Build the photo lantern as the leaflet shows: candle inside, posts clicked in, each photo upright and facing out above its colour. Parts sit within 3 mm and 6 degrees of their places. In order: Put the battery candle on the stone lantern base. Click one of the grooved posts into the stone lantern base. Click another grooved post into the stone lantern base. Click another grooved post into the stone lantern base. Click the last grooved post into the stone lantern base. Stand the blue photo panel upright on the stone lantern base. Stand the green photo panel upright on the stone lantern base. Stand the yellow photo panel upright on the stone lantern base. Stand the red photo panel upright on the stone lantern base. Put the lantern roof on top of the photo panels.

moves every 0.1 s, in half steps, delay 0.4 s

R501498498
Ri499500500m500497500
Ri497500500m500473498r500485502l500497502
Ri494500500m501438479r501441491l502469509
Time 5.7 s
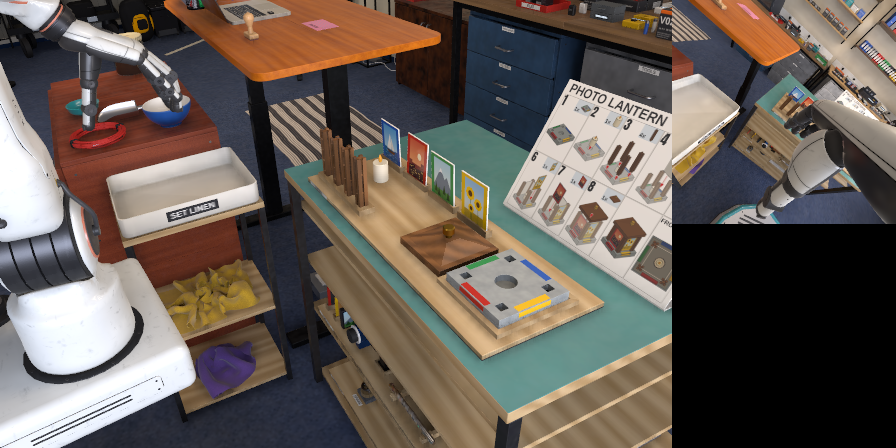C533 R391597517500600499585501552136t521485675i530648677m506649678r482650673l460647646e397510399

Ri493500499m502424446r502417458l509424494
Rm503446440r503431425l510415454
Rm502478458r502470436l506447436
Rl501486452
Rm500499491r501500492l500500482
Rm500500494r501500497l501500496
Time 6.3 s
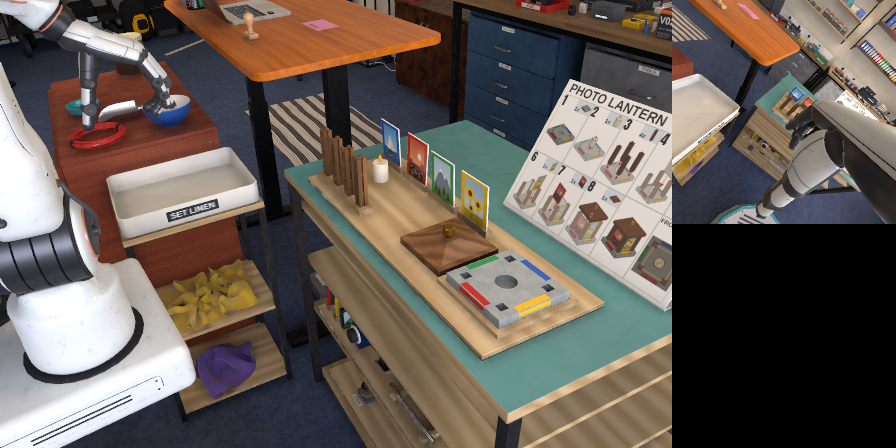C533 R391597517500600499585501552103t521484675i523645677m507572639r484572645l466586649e397510399

Rl501500497 B505499500
B517498500
Rl501501498 B532496500
Rl501501498 B545495500
B552494499
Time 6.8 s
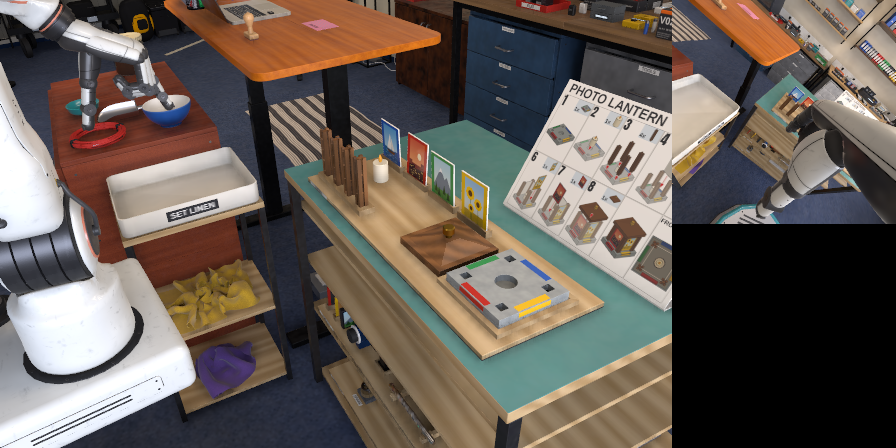C533 R391597517500600499585501552096t521484675i522643678m509562606r486557595l470554589e398510400

R504500500 B551494499
Rl500501499 B546494500
B535496500
B519498500
hold
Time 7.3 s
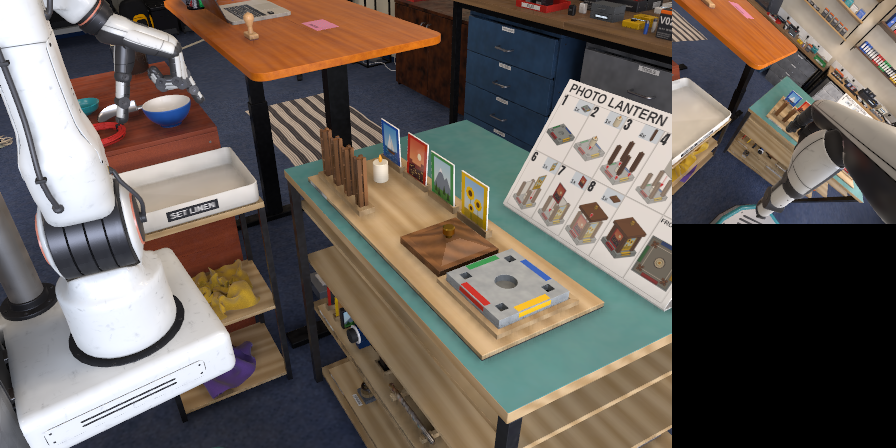C533 R411597526500600499585501552096t521484675i522643678m509562606r486557594l470555586e419510410

hold
hold
hold
hold
hold
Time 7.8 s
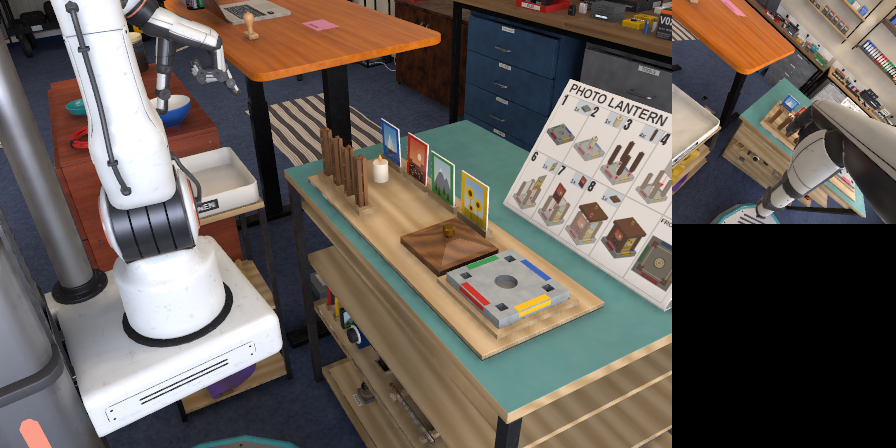C533 R422597531499600499585501552096t521484675i522643678m509562606r486557594l470556585e428510414

hold
R520506505500508500500t500505501i500496500
R539512512500516500500t500511501i500491500
R558520518500522500500t500514501i500492499
R571526522500528500500t500513500i500494498
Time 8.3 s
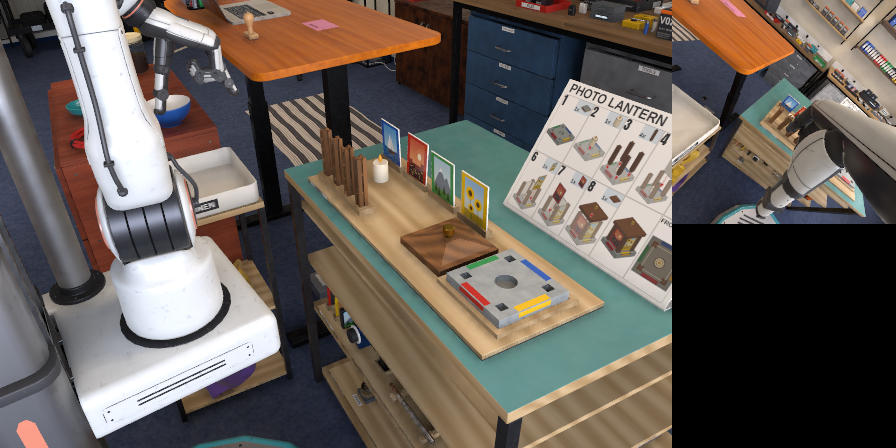C533 R422597531500600499585501552096t521484675i522643678m509562606r486557594l470556585e428510414

R580530527501532498500t500512500i500493499
R586530529501534498500t500513500i500488500
R587532527501536498500t500513500i500487500
R588532528502536496500t500512500i500487500
R588532528502536496500t500510500i500487500
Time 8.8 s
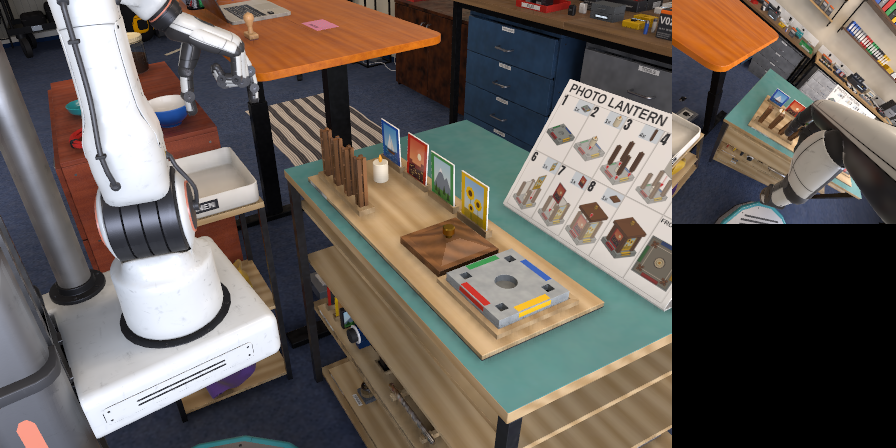C533 R438603537499600499595502532071t522503676i522630678m509562606r486557594l470556585e425510424

R588532530501536498500t500510500i500489500
R588532530501536498500t500508500i500495500
R588532530502536496500t500499500m500500499
R588532528502536496500t500505499i500492499m500500497r500500497l500500498
R587532527502536496500t499502500i499499500m500500499r499500500l500499500
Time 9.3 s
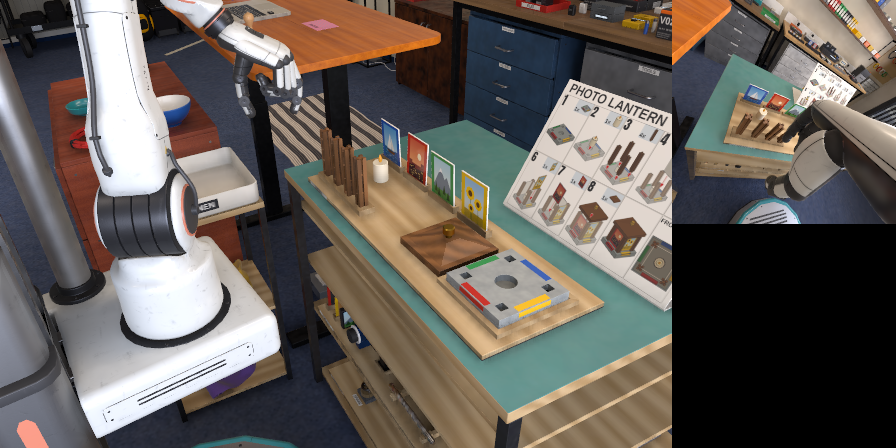C533 R462612545498600499600502498042t522521677i522608678m509562606r486557594l470556585e426513444

R586534529502534496500t500508499i500494499m500500499r500500499l500500499
R586538529501534498500t500500501i500503501m500500502r500500501l500500501
R584542528501534498500
R582544527503534499500
R578548526503532499500
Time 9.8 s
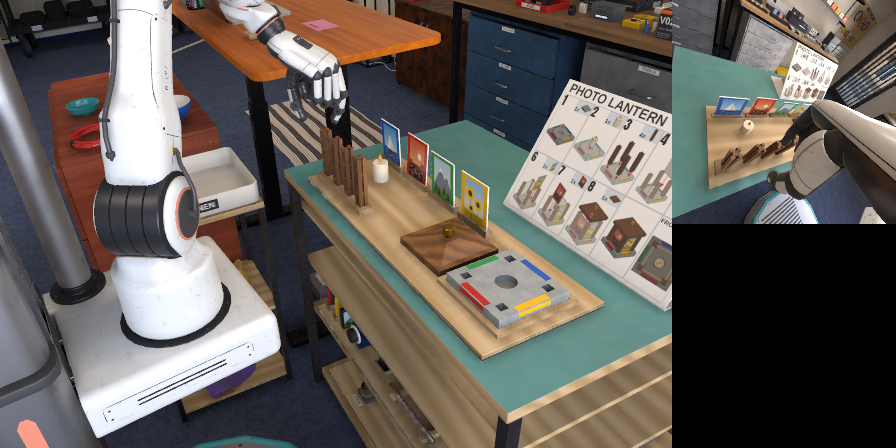C533 R486621553499600499593500464033t521528676i522604678m509562604r486557593l470555584e434522465

R571550522501528498500
R560550519502524496500
R549548514502520496500
R530544507503512499500
R514536502503504499500
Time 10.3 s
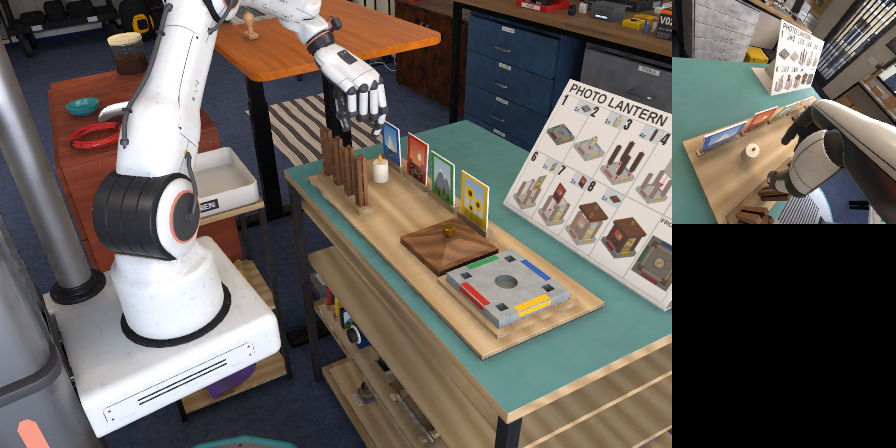C533 R508634561499600499578500437036t521527677i522606678m509562605r486557593l469555585e447541484

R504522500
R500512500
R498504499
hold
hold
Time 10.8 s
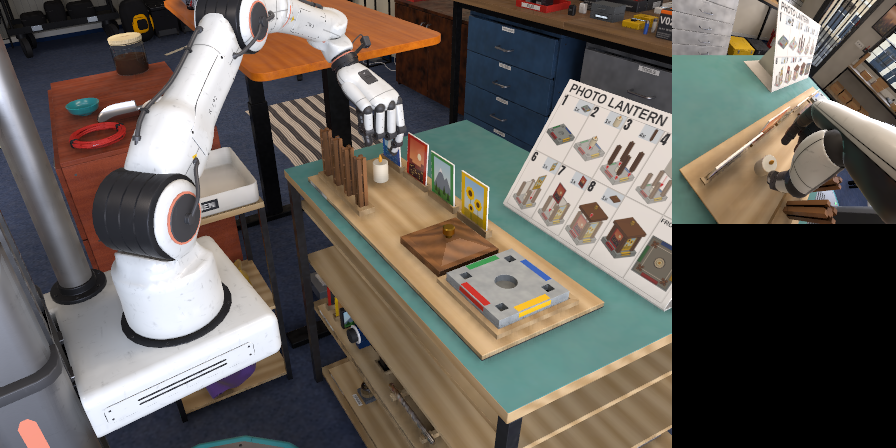C533 R516646564500600500570500429036t521527677i522606678m509562605r486557593l469555585e453552491

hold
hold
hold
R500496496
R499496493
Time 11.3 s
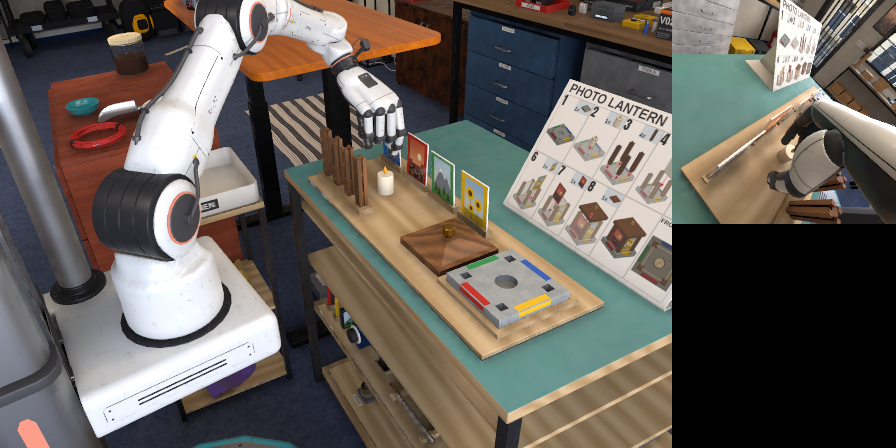C533 R516647564500600500571500429036t521527677i522606678m509562605r486557593l469555585e453552491

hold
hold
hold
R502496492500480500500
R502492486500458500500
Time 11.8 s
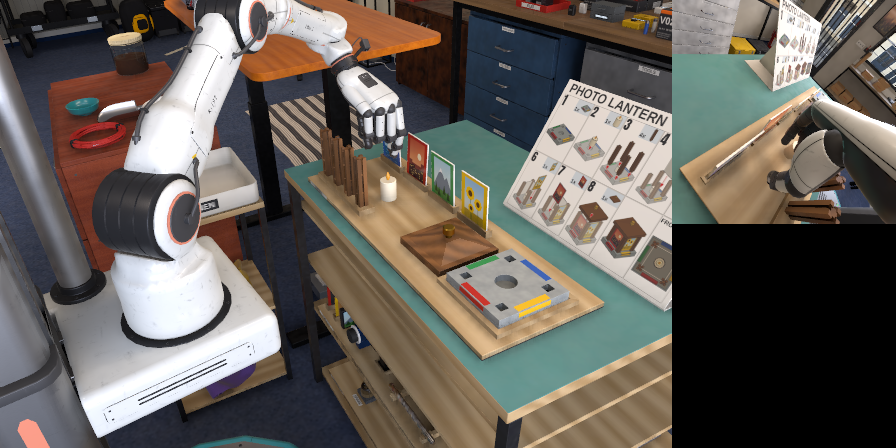C533 R516646563500600500571500429036t521527677i522606678m509562605r486557593l469555585e453551491

R501488478500440500500
R501488474500426500500
R502488472501420498500
R503486470501416498500
R501486470500414500500
R501488470502414501500
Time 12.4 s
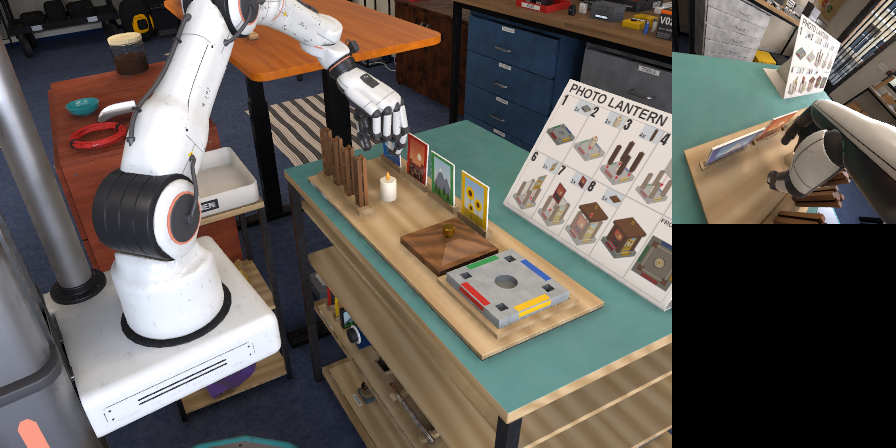C533 R516646561499600499591500458036t521527677i522606678m509562605r486557593l469555585e449536480

R501490470502418501500
R500490476502440501500
R501492485502466501500
R501494489502476501500
R502494490502478501500
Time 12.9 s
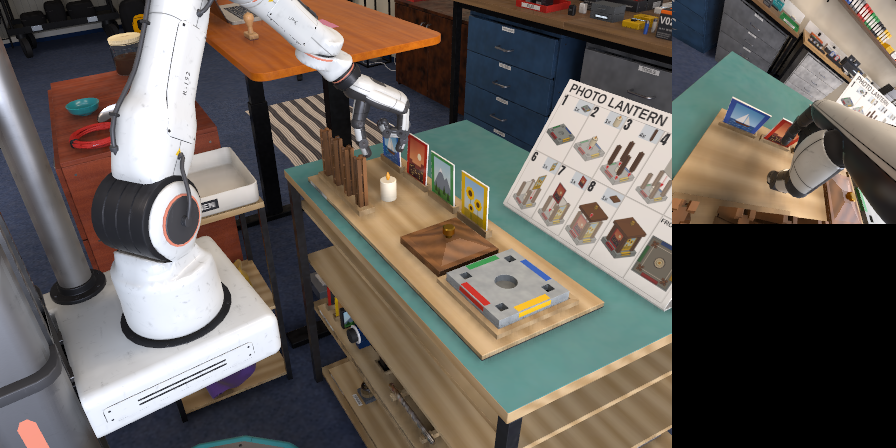C533 R517643553500600499593501537036t521527677i522606678m509562605r486557593l469555585e447521459

R501496489502478501500
R501496489501478503500
R500496491501478503500
R501494489502478501500
R501496489502478501500
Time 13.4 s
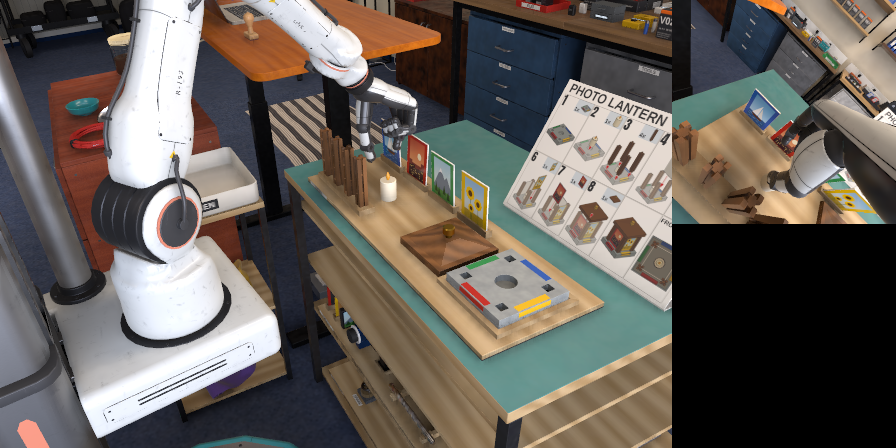C533 R517642550500600499576500565036t521527677i522606678m509562605r486557593l469555585e448519454

R501496489500478500500
R500500491500478500500
R500500491501478503500
R500500491501478503500
R500498491502476501500
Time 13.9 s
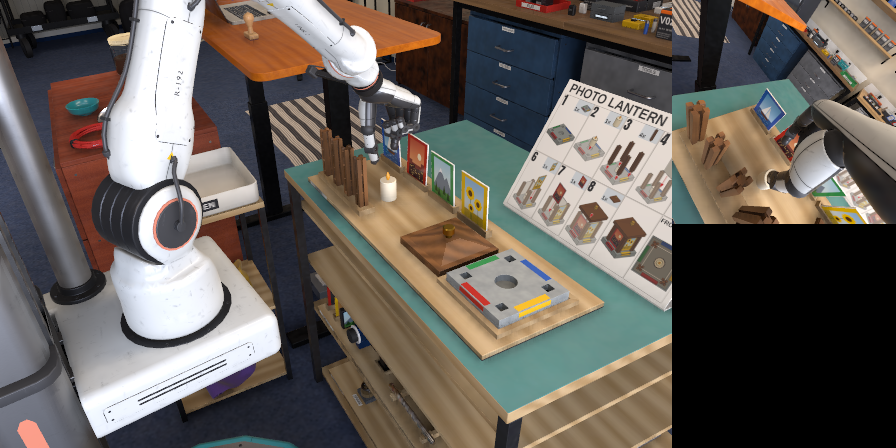C533 R518641548500600500560500580036t521527677i522606678m509562605r486557593l469555585e450518451

R500498491500476500500
R500498491500478500500
R500498491501478503500
R501502487501470503500
R501508483500458500500
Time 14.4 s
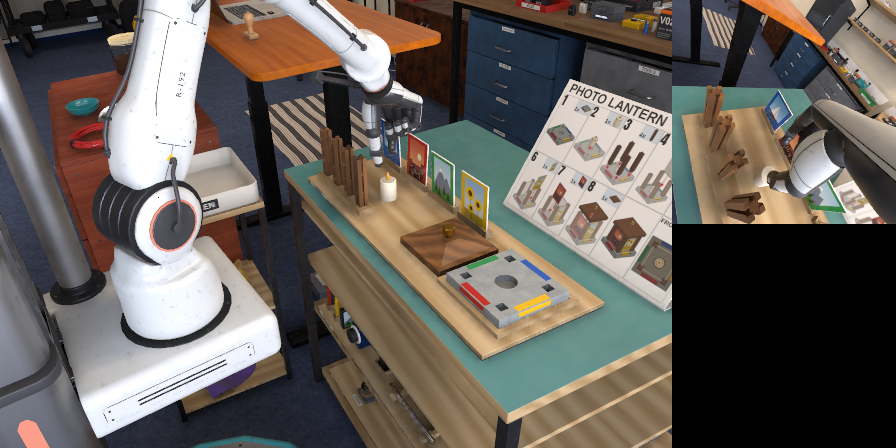C533 R518642546500600500542500591036t521527677i522606678m509562605r486557593l469555585e452519450

R502510481500450500500
R502510481501448503500
R502512481501452503500
R501512483499460502500
R501510487499474502500
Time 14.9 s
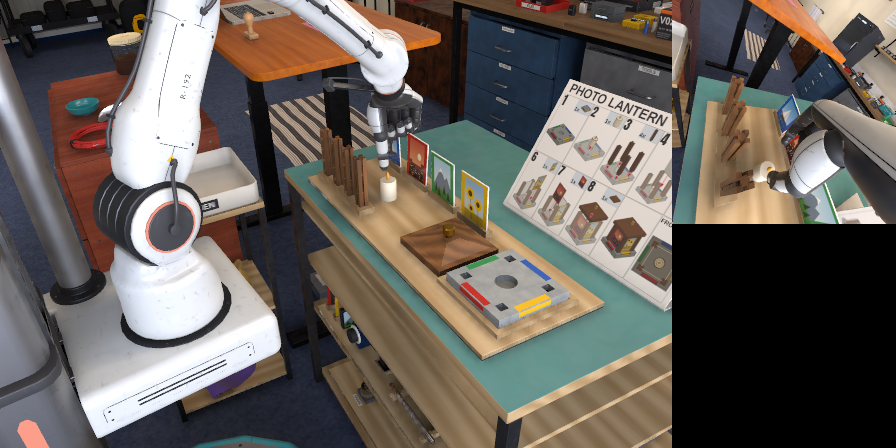C533 R518643544501600499512500599036t521527677i522606678m509562605r486557593l469555585e458521451

R501508494499486502500
hold
R499500497
hold
hold
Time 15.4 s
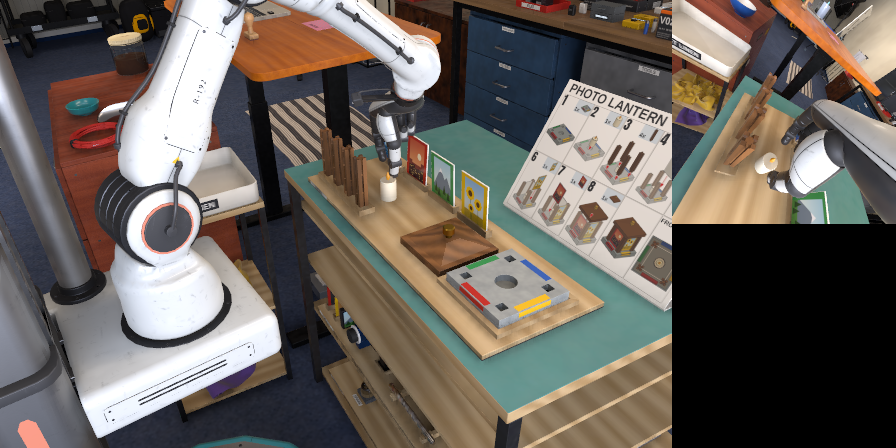C533 R519646541501600500476500597036t521527677i522606678m509562605r486557593l469555585e465526454

R497522496t500505500i499495500
R496544498501502503500t500511500i499490500
R496550498t500513500i500487500
R499538497t500504499i500495499m500500499
R497526496t500510497i501489497m500500497r500501497l501500497
R499514497t500502499i500495499m500501500r499500500l501500500
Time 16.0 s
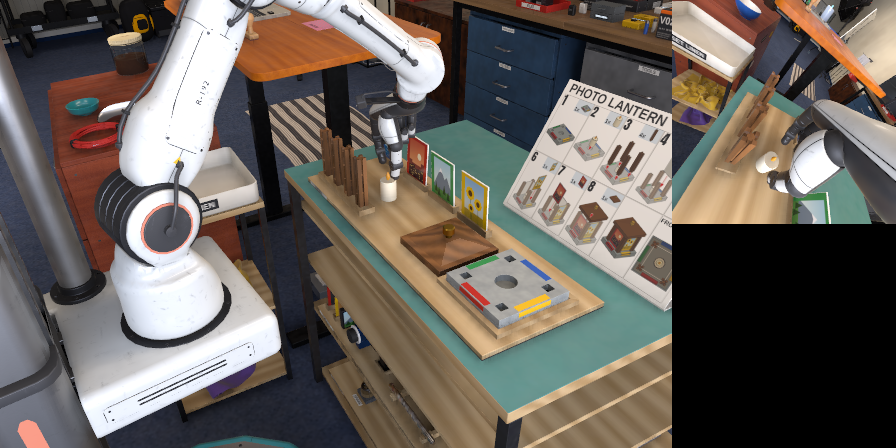C533 R518650541500600500475500597032t522529677i521604679m509562605r486557593l469555585e467528455

R499506497t501509498i501489498m500500498r500500498l501500498
Rt501516497i502483496m500500495r500500496l501501497
Rt502520495i503480494
Rm500500495r500500496l501501496
Rm500500496r500501496l500501497
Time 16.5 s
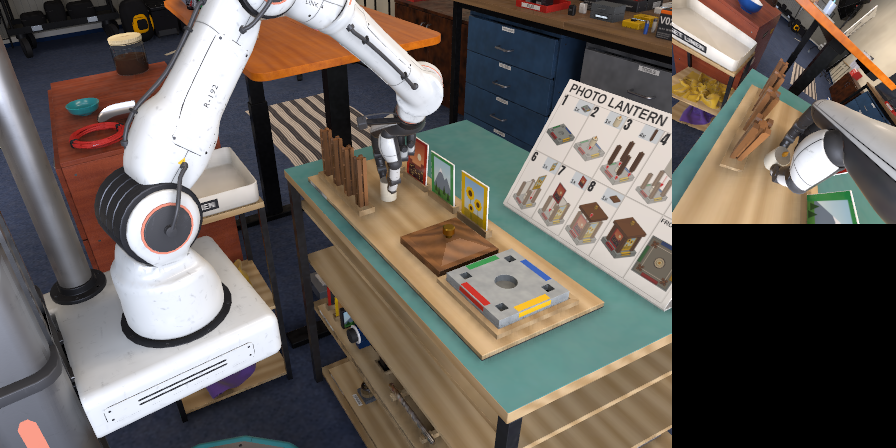C533 R518658541499600500476499597017t521539676i522593678m509562604r486557592l470555583e469530457

Rm500500496r500501496l500501497
Ri502481495m500500496r500501496l500501497
Rm500500496r499501496l500501497
Rm500500496r499501496l500501497
R497498496
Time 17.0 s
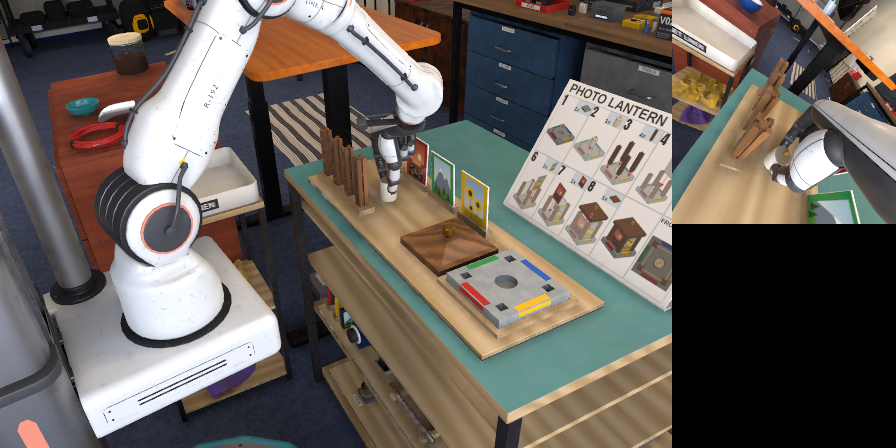C533 R518658541499600500476499597016t522540676i522592678m509562596r486558586l470557578e469530457

R498474495m500501497r500502498l500501498
R504450486
R523444451
R543454412
R556462389
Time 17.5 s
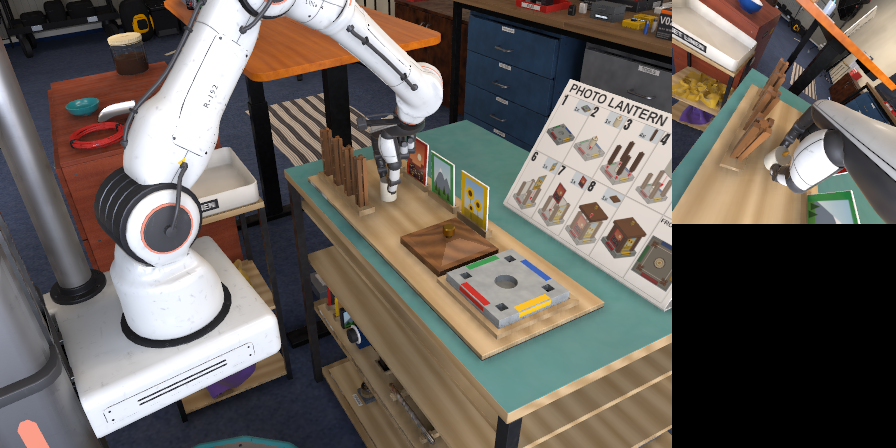C533 R518657541499600500475500597016t522540676i521592678m509562591r486559581l469559573e469529457

R556468385
R558470381
R557472383
R558478381
R559486380
